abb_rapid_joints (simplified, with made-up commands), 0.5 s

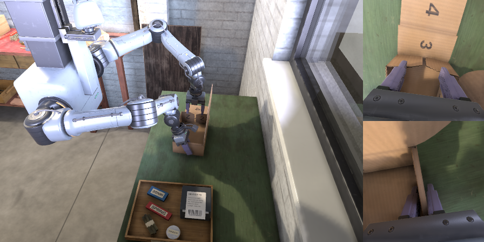R joints 100 -6 -121 87 -67 -13 6, 524 21 28, 42 -13 -90, -8 -99 11, 19. L joints 106 38 -119 93 -70 12 49, 532 261 84, 0 -1 -100, 100 -8 0, 70. Torso joints 557. Base. Camera 586 -842 1000, -9 74 -67, 99 11 0
T_ROB_R: MoveAbsJ [99.6,-5.7,-120.9,86.6,-67.5,-12.9,6.2], v10, fine, tool0;
T_ROB_R: g_MoveTo 18.9;
T_ROB_L: MoveAbsJ [106.3,38.4,-119.3,92.6,-70.0,12.0,48.5], v10, fine, tool0;
T_ROB_L: g_MoveTo 69.8;
Set_torso [556.9];
Set_base [0.0,0.0,0.0];

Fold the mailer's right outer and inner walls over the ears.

T_ROB_R: MoveAbsJ [98.4,-6.7,-122.5,86.6,-67.3,-14.6,6.6], v20, fine, tool0;
T_ROB_R: g_MoveTo 14.9;
T_ROB_L: MoveAbsJ [105.4,38.4,-119.6,92.9,-69.5,11.5,48.9], v20, fine, tool0;
T_ROB_L: g_MoveTo 70.6;
Set_torso [555.2];
Set_base [-0.1,0.0,0.0];
